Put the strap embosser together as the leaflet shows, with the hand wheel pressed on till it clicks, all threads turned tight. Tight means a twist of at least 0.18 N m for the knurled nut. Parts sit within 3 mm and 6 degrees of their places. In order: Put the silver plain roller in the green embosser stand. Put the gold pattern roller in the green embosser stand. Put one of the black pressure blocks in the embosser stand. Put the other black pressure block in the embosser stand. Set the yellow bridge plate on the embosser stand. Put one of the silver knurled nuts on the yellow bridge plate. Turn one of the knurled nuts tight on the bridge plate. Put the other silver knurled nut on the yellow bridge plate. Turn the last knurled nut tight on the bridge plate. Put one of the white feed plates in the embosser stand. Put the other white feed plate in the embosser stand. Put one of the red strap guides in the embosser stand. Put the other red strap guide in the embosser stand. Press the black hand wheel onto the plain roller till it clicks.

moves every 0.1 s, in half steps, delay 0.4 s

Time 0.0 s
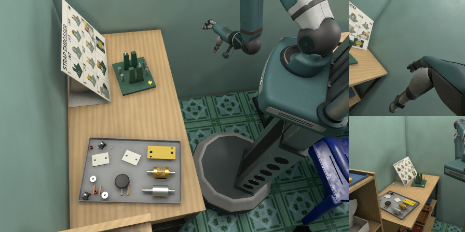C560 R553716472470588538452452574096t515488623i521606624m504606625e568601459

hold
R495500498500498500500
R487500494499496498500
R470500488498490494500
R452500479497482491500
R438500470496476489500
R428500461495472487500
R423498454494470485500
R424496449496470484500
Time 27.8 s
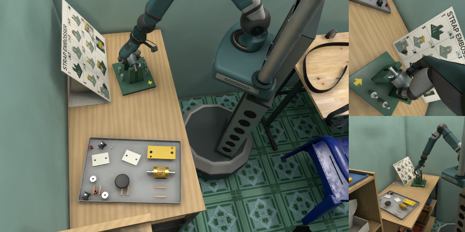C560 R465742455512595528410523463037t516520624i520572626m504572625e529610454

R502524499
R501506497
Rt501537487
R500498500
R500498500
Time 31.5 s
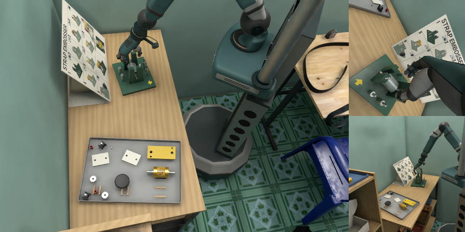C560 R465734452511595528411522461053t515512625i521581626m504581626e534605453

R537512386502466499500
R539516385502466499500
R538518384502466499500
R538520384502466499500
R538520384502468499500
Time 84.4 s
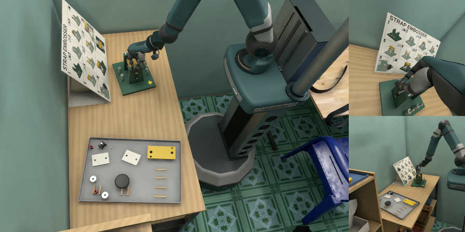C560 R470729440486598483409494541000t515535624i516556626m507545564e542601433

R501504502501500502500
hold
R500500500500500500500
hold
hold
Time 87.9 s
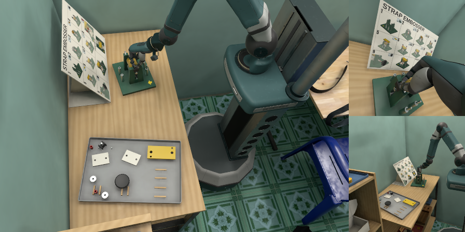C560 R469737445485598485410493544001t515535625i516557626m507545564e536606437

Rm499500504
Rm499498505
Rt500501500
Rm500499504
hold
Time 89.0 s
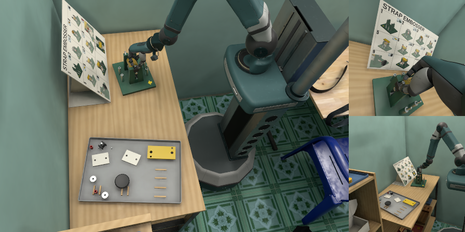C560 R469737445485598485410493544007t515531624i516563626m506543574e536606437

R482500451511476500500
R480512439515470501500
R478516434516466503500
R478520429516466503500
R477520427516466503500
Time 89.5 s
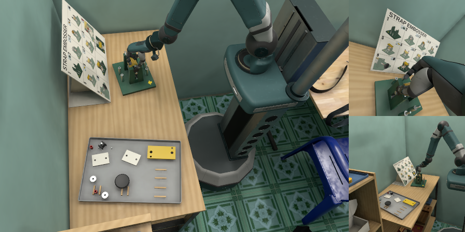C560 R468732440486598487407491536016t515525624i515568626m506543574e539603435

R478520429516466503500
R480518429517466505500
R479520427515468505500
R479520427515468505500
R479520427517468506500
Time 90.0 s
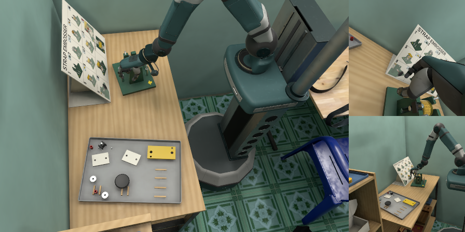C560 R462737424486599498401486505020t515522624i515571626m506543574e534607428

R479520427517466506500
R479520425517468506500
R478520423515468507500
R480522424516468509500
R480522424516468509500
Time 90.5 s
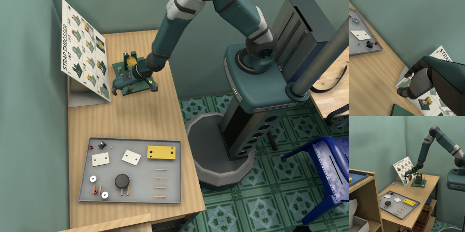C560 R457742407481598509405484473020t515522624i515571626m506543574e528613419

R480522422517468511500
R479522420517468511500
R480522422517468511500
R480522422517470511500
R479524420517470511500
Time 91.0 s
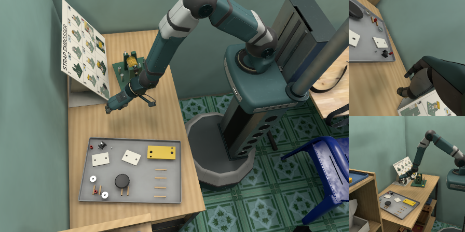C560 R450748388471594517418485445020t515522624i515571626m506543574e523621409

R479524420517470513500
R482526428515472512500
R486528439512478510500
R491526459509486507500
R496520478504492505500
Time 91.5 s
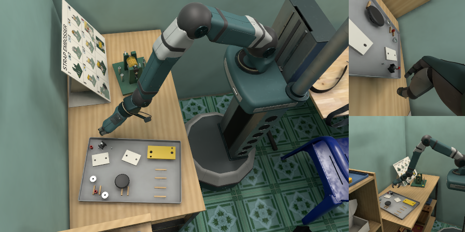C560 R444754368456587522438488422020t515522624i515571626m506543574e520630398

R501510491
hold
R501500497
hold
R500500500
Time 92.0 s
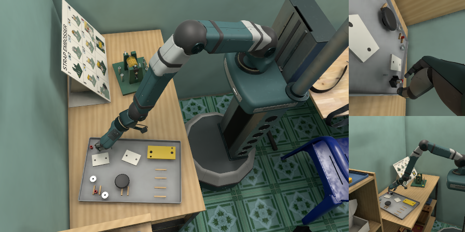C560 R440760357447582522451492413020t515522624i515571626m506543574e518639391

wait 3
R500506500501500497500
R500512500
R502522499
R502528499499502498500
R501526502
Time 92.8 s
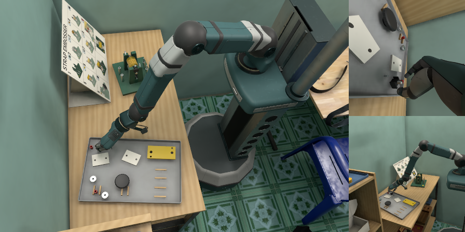C560 R441760357447582522451492413020t515522624i515571626m506543574e518640391

R501518502
R500508500500500500500
hold
hold
Rt500506500i500493499
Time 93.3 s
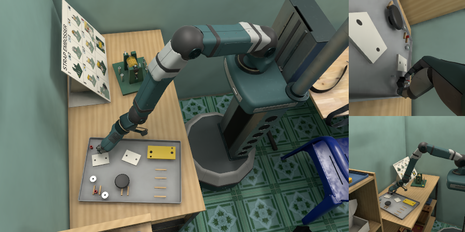C560 R441766357449583522450493413020t515522624i515571626m506543574e517644390

hold
Ri500493500
Rt500505500i500495500
Rt501500500i500499500
Rt501503499i501497499m500500499
Rm500500498
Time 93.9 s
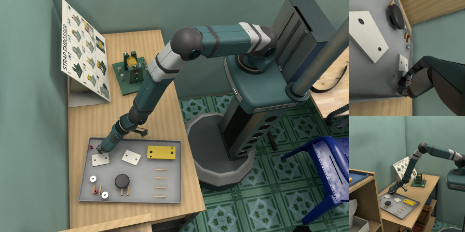C560 R441766357449583522450493413014t515526624i515567625m506543574e517645390

Rt500505499i501496499m500500497
Ri500496499m500500497
hold
Rm500500498
R500498500
R500492500
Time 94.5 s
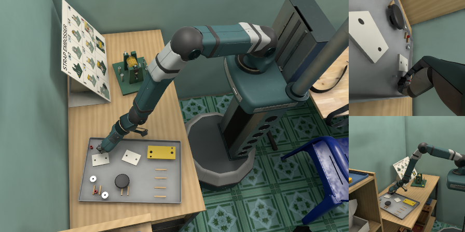C560 R441766357449583522450493413011t515528624i516565625m506543572e517645390

R503484501
R509472512
R520464525500502500500
R537470548500506500500
R554482570500508500500
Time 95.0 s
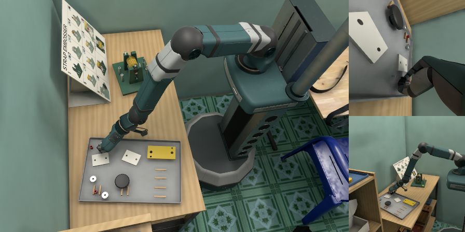C560 R441765357449583522450493413011t515528624i515564625m506543569e517644390

R565498583500510500500
R569508588502510499500
R570516591501512497500
R568518592500512500500
R565518589500514500500
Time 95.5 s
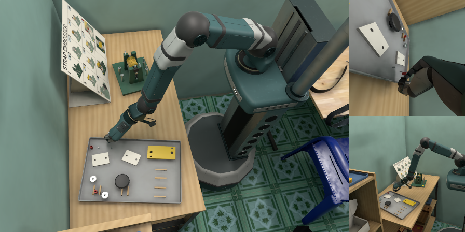C560 R450759368450583524447492416011t515528624i515564625m506543569e519634394

R560518580502512499500
R544518561502510499500
R527520539
R512518521500504500500
R503514508
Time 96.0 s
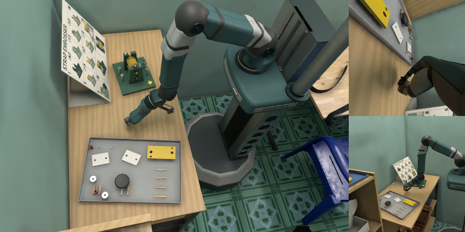C560 R468762390453583529438492422011t515528624i515564625m506543569e518631402

R499508503
hold
hold
hold
R498502501495508493500
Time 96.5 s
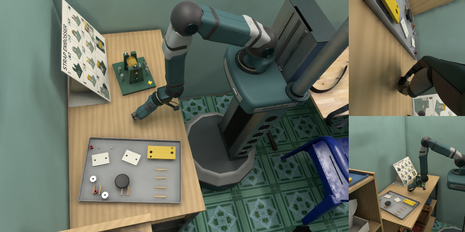C560 R474767397454583531435493424011t515528624i515564625m506543569e515635405

R496504501488514485500
R496502501485518482500
R496500501484520485500
R496500501484522485500
R496500501484522485500
R496500501482524485500
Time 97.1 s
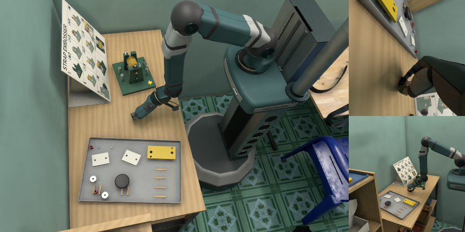C560 R473767397460587530431493428011t514528624i515564625m506543569e516634406

R497500503483524487500
R497500503481526488500
R497500503481526488500
R495498504481526490500
R497498503479528491500
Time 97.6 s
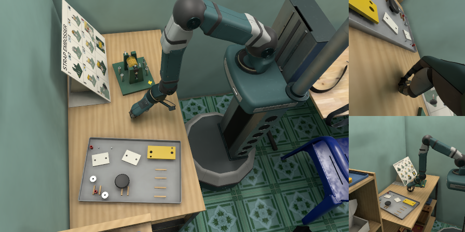C560 R473767397477595522418493444011t514528624i515564625m506543569e517631408

R497500503478530493500t502504499
R497500503478530493500
R500502504478528493500
R500502504481526494500t501503500i500497500
R500502504489516498500t500501500i500499500
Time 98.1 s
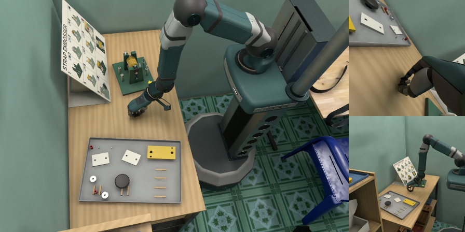C560 R473767398491599508406494466011t514528624i515564625m506543569e517629410

R499500503496506500500t499499500i500501500
Rt499497500i500503500
Rt499497500i500503500
hold
Rt500499500i500502500m500500502
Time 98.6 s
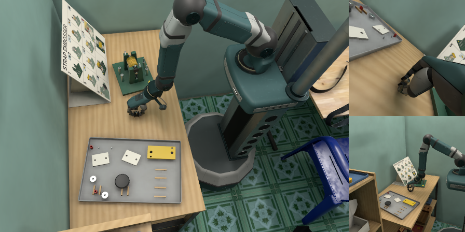C560 R473767398496600493401495489011t515528624i515565626m506543569e517630411

hold
Rm500500502
R501498497m500500502
R500496494t500506500i500494500m500500503
R500496496
Ri500494500
R500500500500500500500t500501499i500497499
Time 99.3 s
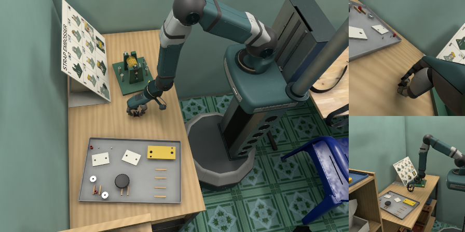C560 R473767398496600492401495490016t515525624i515569626m506543571e517630411

R500500500498502501500t501503499i501495499m500500499
R501502502491512499500t501505499i501494499m500500497
R501504504482522498500
R500504504478528499500m500500497
R501504504478528499500
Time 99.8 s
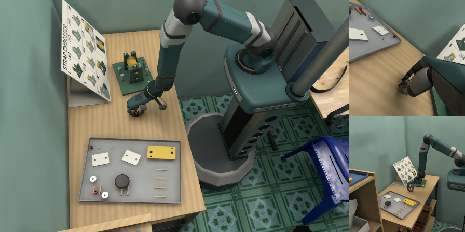C560 R473767397496600492401495489011t515528625i515565626m506543574e517629411

R501504504477526500500
R501504504477526502500
R502504506478526504500
R504504505478524504500
R503504503478524504500
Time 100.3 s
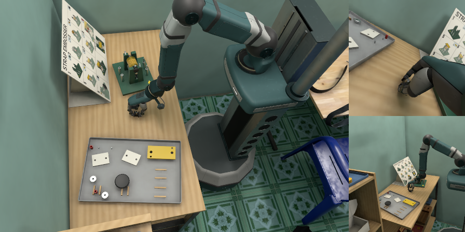C560 R473767397494598479400495508011t515528625i515564626m507543570e516631412

R503504503479522506500
R503504503479520506500
R503504503477520508500
R503504503477520508500
R503504503480518510500
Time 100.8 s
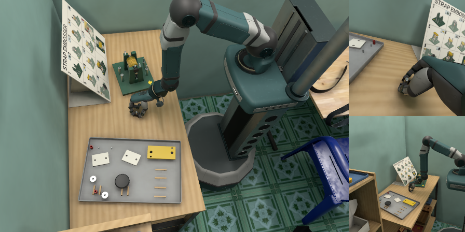C560 R473767398485591462405497531011t515528625i515564626m507543570e514634413

R503504503480516510500
R503504503480514510500t500504499i500497499
R501502502488510507500t500501500i500499500
Rt500499500i500501500
R500500500t500496500i500503500
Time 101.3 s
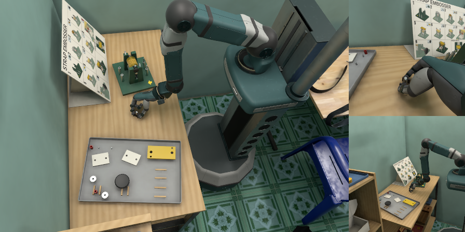C560 R473768398471581449412498547011t515528625i515564626m507543570e511639413

Rt500494500i500505500
Rt500493499i500509499m500500502
R500500500500500500500t500497500i500506500
Ri500503500m500500502
Rt500501500i500499500m500500503
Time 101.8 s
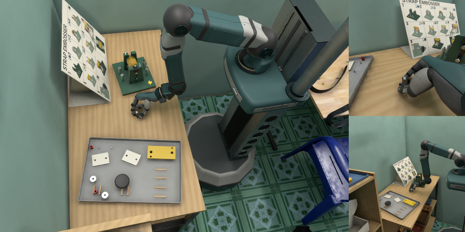C560 R473768398464574444415499553013t515526625i515565626m507543570e510643413

hold
hold
R500494500
R500484500
R500468500502498499500
R500456500506496498500t500505500i500494500
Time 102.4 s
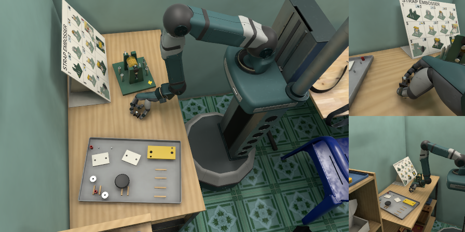C560 R473768398464574444415499553020t515522624i516572626m507543574e510643413

R500460500513490495500
R498470501521484494500i500494500
R497478499525480493500t500504500
R497484499526478490500i500496499m500500499
R497488499528476490500i500499500m500501500
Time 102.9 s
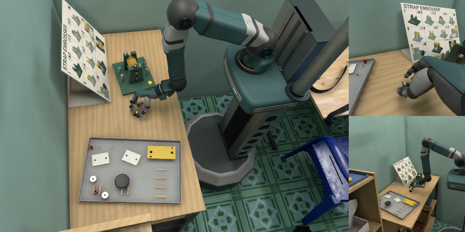C560 R473761398465576445414498552017t515524624i516569626m507543574e513637414

R497490499528476490500
R497496499524476491500
R497504499521480492500
R498512501513486495500
R498514501508492497500
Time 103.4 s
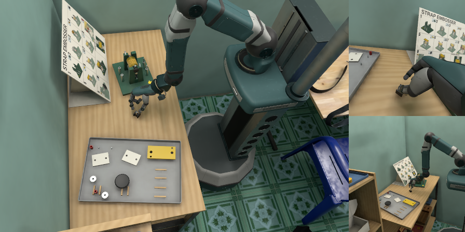C560 R473757399481590460406495534010t515529624i516564625m507543574e519626414

R500510500
hold
hold
hold
hold
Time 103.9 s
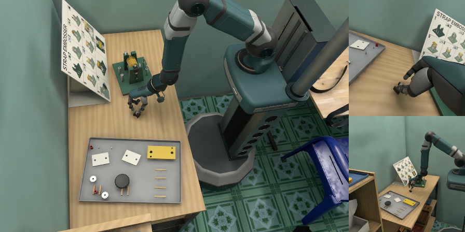C560 R473759399490595471402496520010t515529624i516564626m507544574e520624414

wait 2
R500506500
R501514497
R501518497
R499516498
R500510500
R500504500
hold
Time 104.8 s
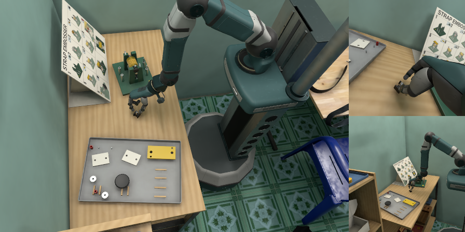C560 R473760399490595471402496520010t515529624i516564626m507544574e519625414

Rt500504500i500494500
hold
Rt500504500i500493500
Rt500504500i501493500
Rt500504500i501493500
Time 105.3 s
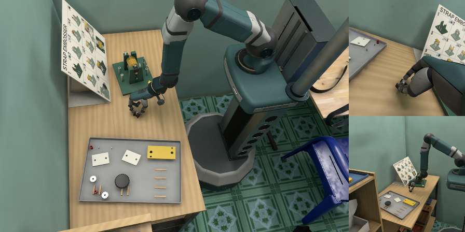C560 R473763399490595471402496520010t515529624i516564626m507544574e518628413

Rt500504500i501493499
Rt500503499i501495498
Rt500507498i501492497m500500497
hold
Rt500509497i501491497m500500497
